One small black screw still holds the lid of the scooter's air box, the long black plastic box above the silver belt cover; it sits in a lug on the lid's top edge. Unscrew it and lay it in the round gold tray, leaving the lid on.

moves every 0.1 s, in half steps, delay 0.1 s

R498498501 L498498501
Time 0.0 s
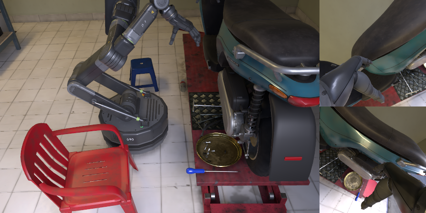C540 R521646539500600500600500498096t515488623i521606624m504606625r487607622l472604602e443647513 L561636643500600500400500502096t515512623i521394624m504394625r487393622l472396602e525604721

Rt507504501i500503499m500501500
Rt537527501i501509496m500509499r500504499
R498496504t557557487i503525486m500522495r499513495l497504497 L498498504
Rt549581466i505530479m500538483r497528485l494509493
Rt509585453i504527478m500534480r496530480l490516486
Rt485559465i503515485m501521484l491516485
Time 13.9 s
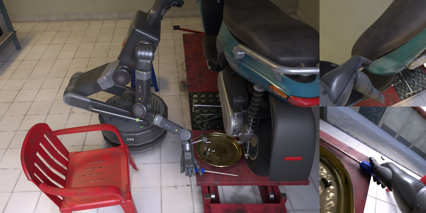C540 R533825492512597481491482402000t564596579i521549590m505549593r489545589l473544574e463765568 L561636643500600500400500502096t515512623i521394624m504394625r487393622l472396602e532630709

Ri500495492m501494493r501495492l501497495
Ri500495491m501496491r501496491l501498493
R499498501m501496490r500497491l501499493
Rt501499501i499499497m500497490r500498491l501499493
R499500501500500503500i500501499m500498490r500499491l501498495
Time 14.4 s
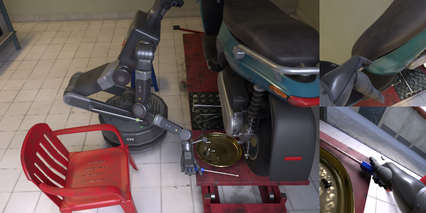C540 R533825492513597481491482402000t563597579i521542582m506540581r490538574l475540563e463765568 L561636643500600500400500502096t515512623i521394624m504394625r487393622l472396602e532630710

Rt502498502m499498490r500499491l501498495
Ri500502501m499498490r500500491l501498496
hold
R497500503m500500492r500501494l500499498
Rm501500491r500501493
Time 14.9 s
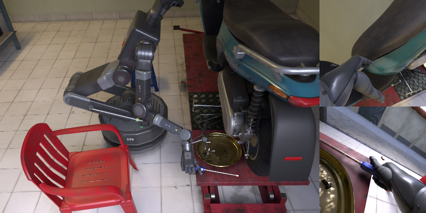C540 R533825492514597481490482402000t565598577i521542582m505536573r490535564l476537555e463765568 L561636643500600500400500502096t515512623i521394624m504394625r487393622l472396602e532630709

Rm501500490r501501492
Rm501500490r501501492
Ri500499497m499500491r500502494
R496500502i500498496m498502493r499503497
R497492503506498503500i500498495m497503496r498505501e495494488
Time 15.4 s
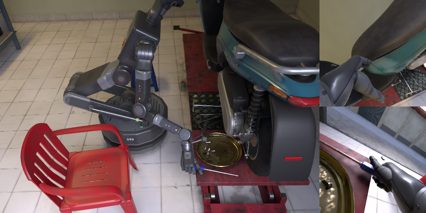C540 R533825492515597480490482402000t565598576i521543582m507533567r491533557l476537554e463765568 L561636643500600500400500502096t515512623i521394624m504394625r487393622l472396602e532630709

R499482501510498498500m499505500
R501474501514498494500m500506501r499506503
R503470500512498492500m501506501r500506503
R506468500512498489500r500506502
R506466500511498488500m501503497r501505500
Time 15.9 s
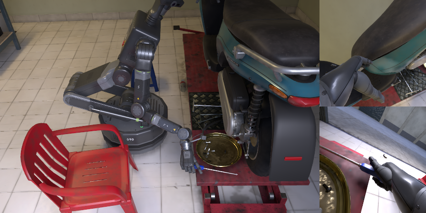C540 R533821493519597488490490401000t565596579i521541580m505536571r490537561l476537554e460764566 L561636643500600500400500502096t515512623i521394624m504394625r487393622l472396602e532630710

R503466500512498487500r501503497
R503470500509498487500t499500500i500500498r502502494
R503478500506500490500
hold
Rr498502498
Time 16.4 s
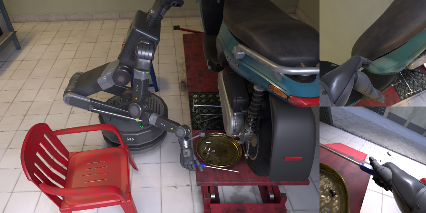C540 R535815493528596497491500400000t564596579i521541579m506537571r492536560l476537554e457763564 L561636643500600500400500502096t515512623i521394624m504394625r487393622l472396602e532630710

Rr496503498
hold
Ri499498491m499501493r497503498
Rr499504498
Rr502504497
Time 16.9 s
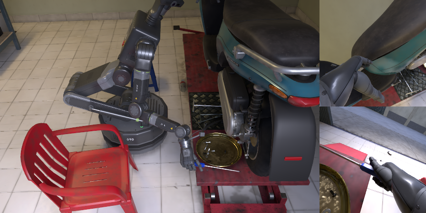C540 R535815493529596497490500400000t564596579i520540578m506536570r488537559l476537554e457763564 L561636643500600500400500502096t515512623i521394624m504394625r487393622l472396602e532630710

Ri500500496
Rr503504498
Rt499500500r503504498
hold
hold
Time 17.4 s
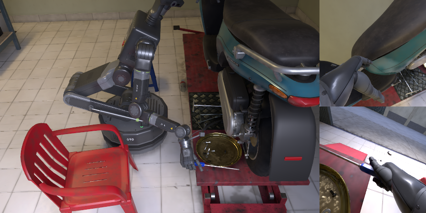C540 R535815493529596497490500400000t564596579i520538575m505535569r490537558l476537554e457763564 L561636643500600500400500502096t515512623i521394624m504394625r487393622l472396602e532630710

hold
hold
R476482508512498495500
R450464517526496491500
R418440526545494486500
R399426536560492481500
